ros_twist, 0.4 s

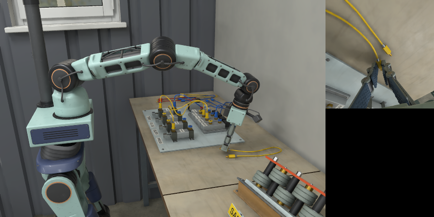R 627 -81 888, -22 14 -96, -53 -85 0, 13. Base. Camera 152 -1129 1454, 19 92 -33, 98 -21 -3

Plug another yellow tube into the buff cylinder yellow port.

twist: {linear: {x: -0.024, y: 0.000, z: 0.000}, angular: {x: -0.01, y: 0.00, z: -0.74}}
gripper: {position: 0.000}
cmd_vel: {linear: {x: 0.000, y: 0.000}, angular: {z: 0.000}}
